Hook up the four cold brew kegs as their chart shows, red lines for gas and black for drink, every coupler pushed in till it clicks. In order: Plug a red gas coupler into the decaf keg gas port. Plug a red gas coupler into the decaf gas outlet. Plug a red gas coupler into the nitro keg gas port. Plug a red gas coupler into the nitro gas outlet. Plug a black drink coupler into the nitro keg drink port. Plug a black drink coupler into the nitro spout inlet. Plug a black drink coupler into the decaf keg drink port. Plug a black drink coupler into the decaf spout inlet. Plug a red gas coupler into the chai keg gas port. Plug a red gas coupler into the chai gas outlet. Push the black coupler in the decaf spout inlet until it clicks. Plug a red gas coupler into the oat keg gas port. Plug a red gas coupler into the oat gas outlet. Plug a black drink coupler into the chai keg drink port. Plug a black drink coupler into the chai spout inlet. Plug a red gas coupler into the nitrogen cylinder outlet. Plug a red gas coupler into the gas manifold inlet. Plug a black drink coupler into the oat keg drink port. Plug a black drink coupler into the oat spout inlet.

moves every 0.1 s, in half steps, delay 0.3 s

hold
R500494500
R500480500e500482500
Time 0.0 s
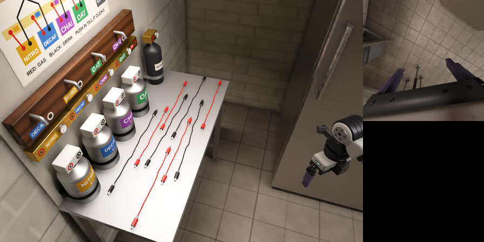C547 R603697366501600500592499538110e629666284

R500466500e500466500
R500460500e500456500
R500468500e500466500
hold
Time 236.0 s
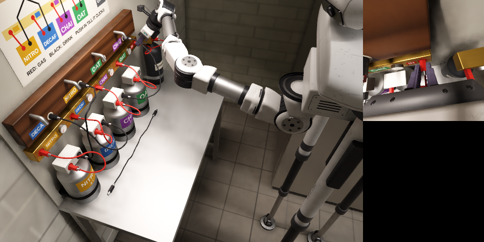C547 R440670534439577520531499595015e499640436

hold
R502500497500498500500
R502496497500498500492
R516480494
R535460488500500500486
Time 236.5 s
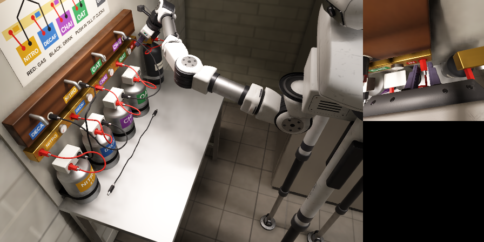C547 R441670533439577520531500595029e499640435

R557452479
R572462470e490472461
R584486461e487480452
R593508455e485490448
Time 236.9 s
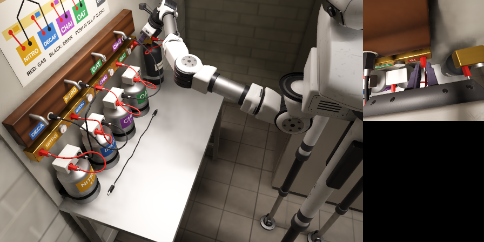C547 R445665532439577520530499595015e498637432

R596522450e486498451
R596524450
R596526450
R595528449e491506467
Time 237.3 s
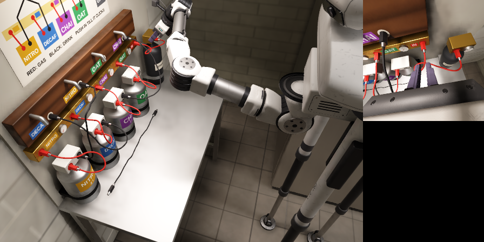C547 R462663524439576520531500595015e495634422

R587538446e491508467
R576550441e491512464
R554566438
R533580435
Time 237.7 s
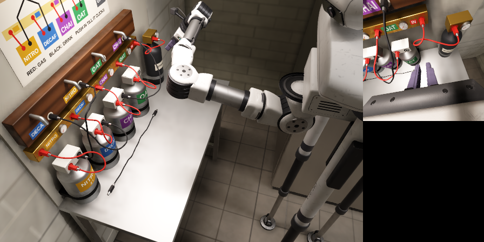C547 R481668514439576520531500595015e493635415

R511590436500502497500
R498592440e491544440
R488592440e495538438
R487592442
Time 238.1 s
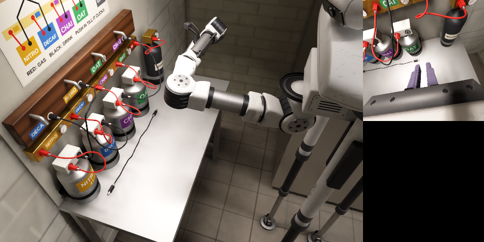C547 R491681501439576520531500595015e491642405

R484594442
R479592446e503544441
R467588453
R456584462
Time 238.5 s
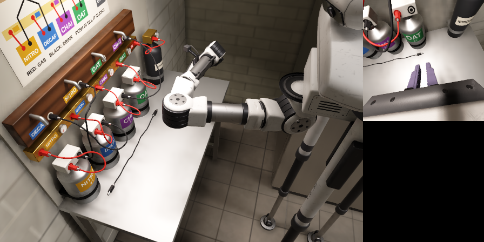C547 R488702488439577520531500595015e490651393

R442578471e507528459
R431570483500500500509
R421558494
R417552500500502500504
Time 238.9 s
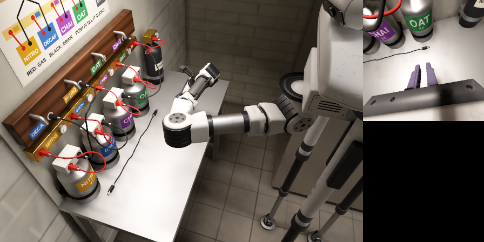C547 R481717481439577520531500595015e491659383

R414550503e503520500
R416548504499500502491e500512507
R428538505
R444530502500500500500
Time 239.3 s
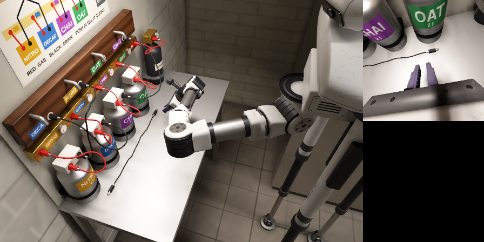C547 R465729479439577521532500595024e492664380

R469516503
hold
hold
hold
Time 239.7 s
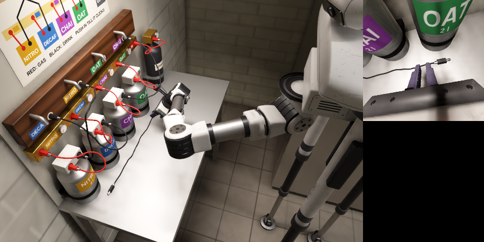C547 R452737480439577520531500595014e492666382

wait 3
R489516505
R477532508
R470544511
R474542509e500518517
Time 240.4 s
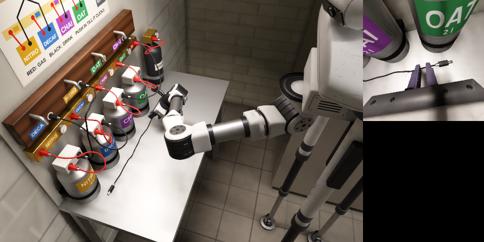C547 R452737480439577520532500595014e492667382

R493536503
R516526494498500499500
R543516484500500497500
R559506478498500496500e504502476
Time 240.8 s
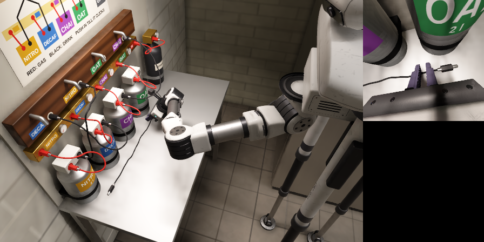C547 R446745482439577520531500595014e492671386

R571502476499500494500e504496473
R572502475e504498476
R573502476498500496500e506506477
R571502476498500496500e507508480
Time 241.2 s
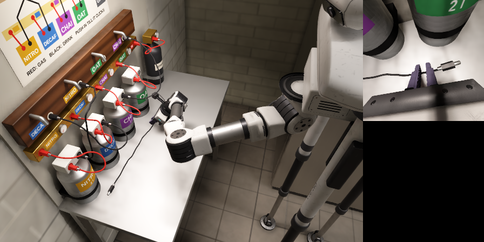C547 R455748479441578520532500595014e493672382

R571502476499500494500e505504482
R567500478499500494509e504502483
R549484483e502494487
R527468492498502499514e499482492
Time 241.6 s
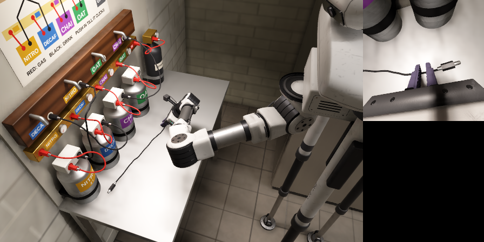C547 R469748474442580519532500595014e494673377

R506458499498514499500
R499462502498528499500
R495472504498536499500
R499484504500540497500
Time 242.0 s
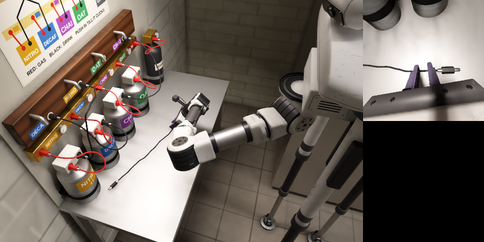C547 R478744471444581519533500594028e494670375

R500490503500540497500e507458469
R500492503498542499500
R500492503498542499500
R500492503498540499500
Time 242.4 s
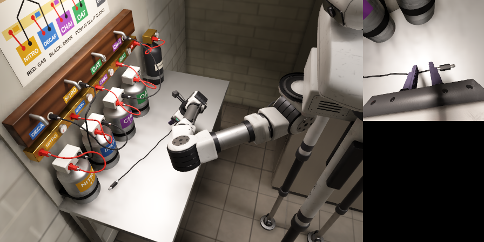C547 R478739472452582532555500583028e496662367

R500490503498540499500
R500490503498542499500e503438495
R500492503498542499500
R502492501498542499500
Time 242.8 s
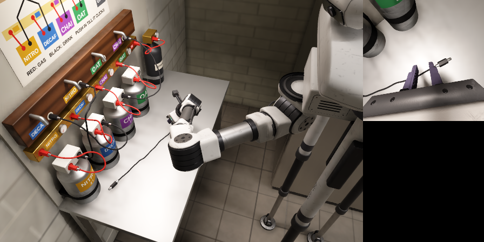C547 R478737473463582543576501565028e497653364

R503492502498540499500
R500490503498540499500e503432524
R500490503498540499500e502464518
R498490503498540499500e502498497
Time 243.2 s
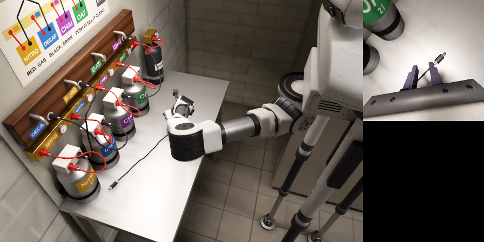C547 R478735473477583551592501540028e497640366

R498490503498542499500e501526481
R500492503498542499500e499544480
R503492502498538499500e499548480
R503494502498530499500
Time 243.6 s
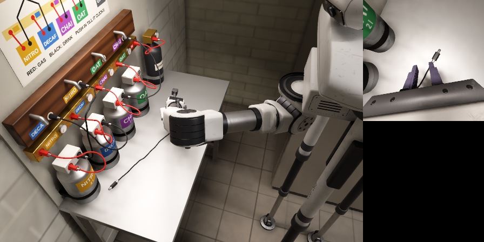C547 R478733474492583555599500514028e497637367

R502496501499518502500
hold
R502500501500502500500
hold
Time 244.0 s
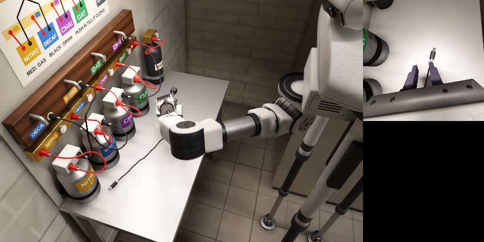C547 R478731475506584554600500490028e497645364

hold
hold
hold
R507508505500512500500
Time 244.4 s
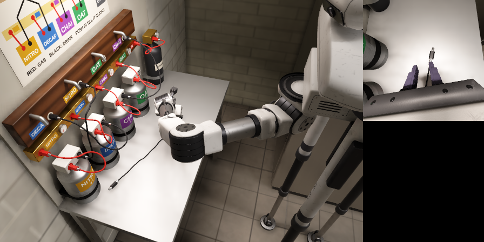C547 R478731475506584554599500489028e497645364

R513518509500524500500
R518526513500532500500
R520528514500536500500
R521530515500538500500
R523532516500536500500e490538527
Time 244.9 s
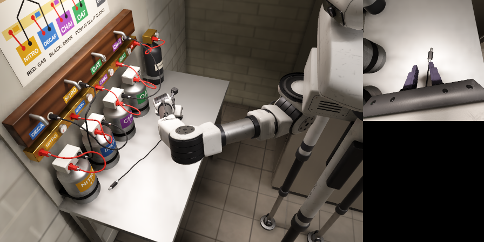C547 R480734476512584553598500478028e496651365

R522536518499528502500
R519538521499518502500
R515536520500508500500
R512532518
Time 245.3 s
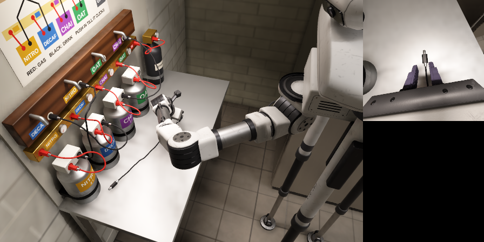C547 R484740479525584549589500455028e494660370

R505520511500500500500
hold
R500500500
R500498500500500500472
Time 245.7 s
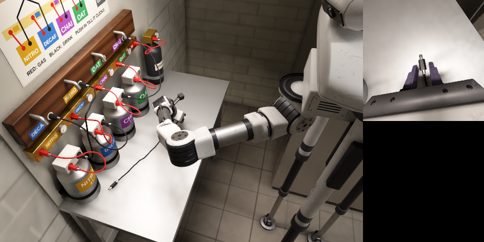C547 R487746483527584547586500450028e494665374

R500500500
hold
hold
hold
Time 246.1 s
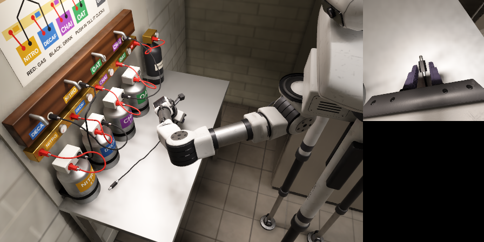C547 R487747483527584547586500450018e493665374

hold
R502474504500494500500e498476499
R503448507500486500500e500454490
R505422511500478500500e498430489
R510418514500470500500e501422491
R512420518500466500500e504412498
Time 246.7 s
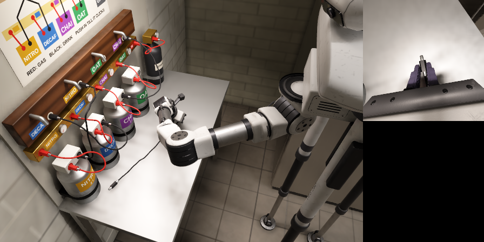C547 R487744483526584548588500452017e493660374

R511426520500462500500e507408505
R511434520501462498500e510408514
R508432520501462498500e513406516
R507436522500462500500e512430518
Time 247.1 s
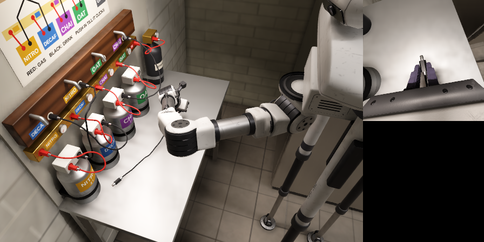C547 R489728486515584552596500471017e494644373

R503438524500460500500e509458511
R498442528502460501500e505476511
R494448530503460500500e500488517
R487454535500460500500e494498525
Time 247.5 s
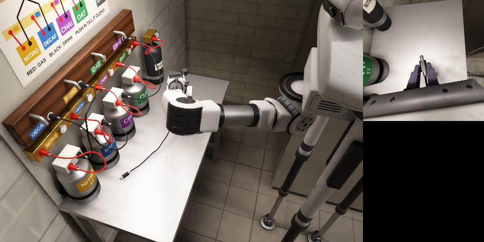C547 R490715490501584554600500498017e496629376

R481458538500460500500e490510532
R473464542500460500500e487516540
R468470546502460501500
R462476547500460500500
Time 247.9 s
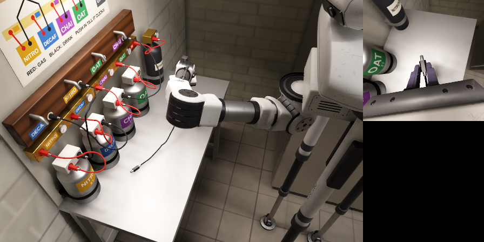C547 R489705497486584552597500525017e496628381

R456478545500460500500
R452480540500460500500
R448482532502460501500e501488557
R446484518502460501500e504488547
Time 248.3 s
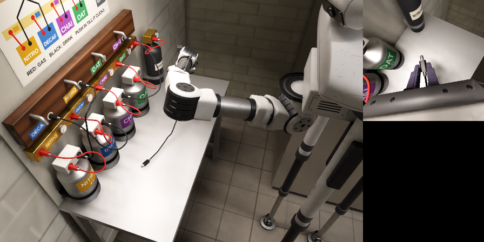C547 R482699505473584547586500550017e494628392

R442486506500460500500
R439488493500460500500e495518521
R437488482500462500500e492524514
R439492472500462500500
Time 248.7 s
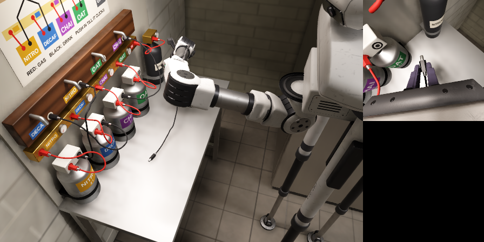C547 R472696511461584538569500572017e494627401

R445492464500462503500
R453494462500464503500
R464496465500470500500
R479498478
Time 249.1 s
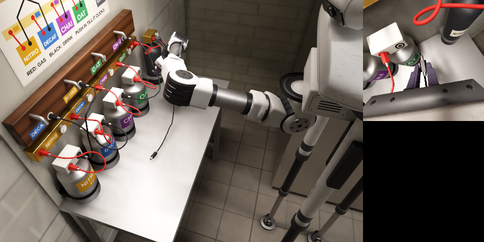C547 R459694507453584526548500588017e493630403

R492500490500494500500
hold
hold
hold
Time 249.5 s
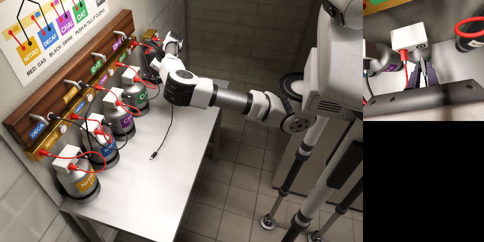C547 R453693501449584518532500595017e493630402

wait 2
R491498509498498499500
R483496517498496496500
R480498518e502502526
R482498512
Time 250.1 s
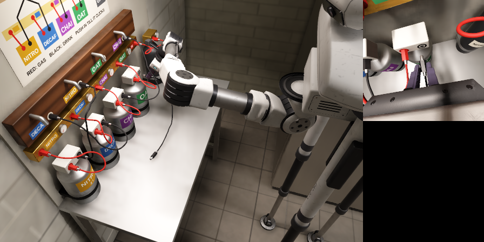C547 R453693501448584517532500595017e493630403

R488498504
hold
hold
hold
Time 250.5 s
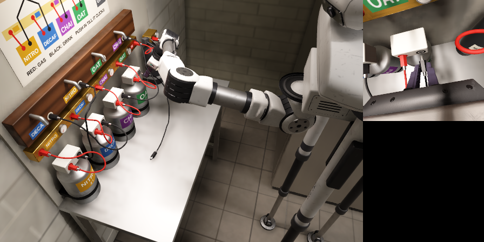C547 R449693504450585516530500595017e493630407

R500502500
R499502502
R493502503
R489500505
R484500506
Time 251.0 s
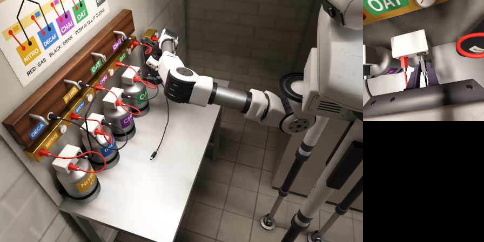C547 R449693504450585516530500595017e493631407

R481500506
R478500507
R478500507
R481502506
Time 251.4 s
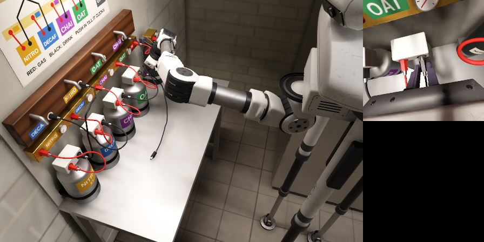C547 R447693505450585516530500595017e493632408

R481502506
hold
hold
R497500500
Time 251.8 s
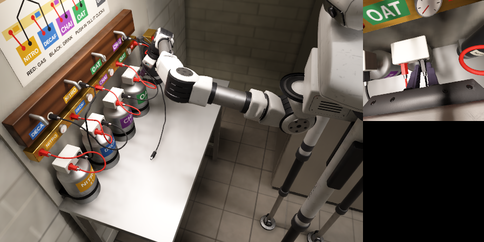C547 R445693506451586515530500595017e493633409

R505502496
R507500497e502490494
R507500497
hold
hold
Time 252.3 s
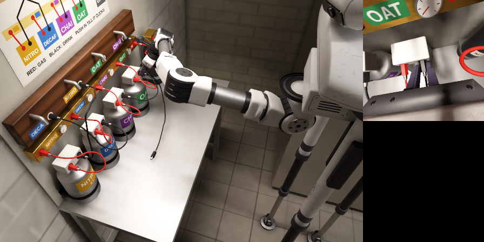C547 R445693506449585516531500595017e493632408

R507500497498500499511
hold
hold
hold
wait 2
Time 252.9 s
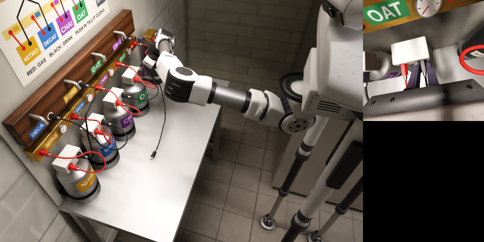C547 R445693506449584516530500595017e493631409

R502494497501498498500
R516474494501494498500
R535454488501490498500
R558448484500482500500e506476492
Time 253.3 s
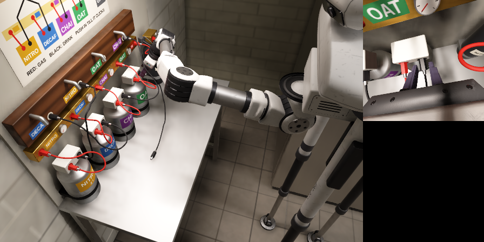C547 R446693505449585516530501595028e493631408

R577456478500476497500e503484495
R592480477500470497500e505486503
R600500473500464497500e499508509
R602512467500462497500e496518512
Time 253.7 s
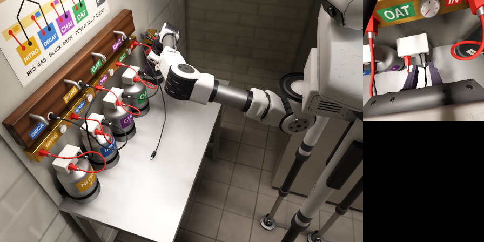C547 R454685503449585512522500598028e494627407

R595516459499460494500e496514509
R577522446499460494500e498504499
R557526433501458496500e500494483
R529534418501458496500e499494463
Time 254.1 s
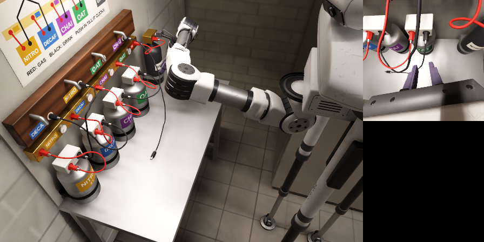C547 R474684497449586499498500600028e494628408

R508538405501458496500e498498447
R493542399501460496500e496510433
R484544398501462496500e496518426
R481542399501464496500e500518424
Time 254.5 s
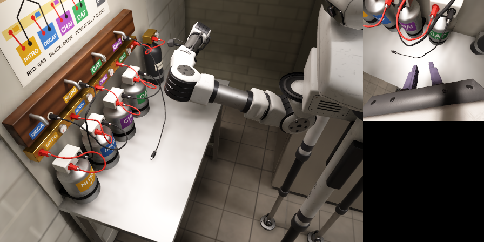C547 R483690480454588484467500594028e494627402

R481544399501462496500e503518423
R480546403502462497500e505522427
R476552409502462497500e506524433
R470560418502462497500e506530443
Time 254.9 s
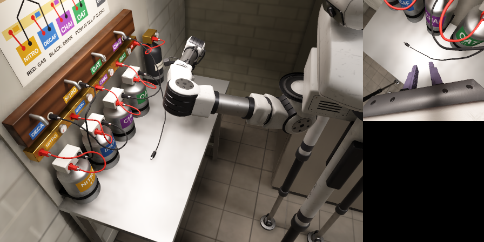C547 R480698463461589476447500585028e494631387

R465568429502462497500e503538453
R462574444502464497500e500542468
R459578454501466498500
R457582464503466500500
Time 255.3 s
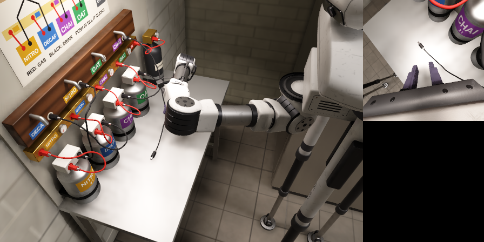C547 R475709445471590468426500567028e495637375

R457578470503468500500
R463568476503474500500
R473550483503482500500e498526503
R486526492502490501500e499512502
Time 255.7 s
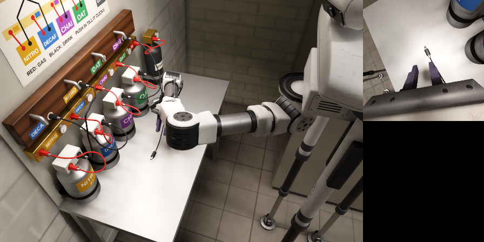C547 R467725436480591463412500548028e494647372

R495508497e500500500
hold
hold
hold
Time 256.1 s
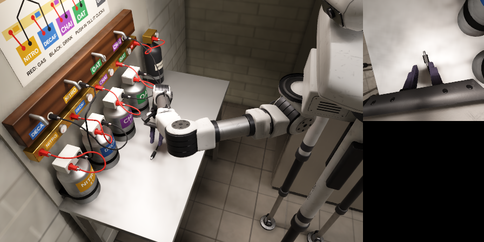C547 R462733433485591462407500537028e494651373

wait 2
R495520497500496500500
R490540493500494500500
R488554489500494500500
R489554488500496500500
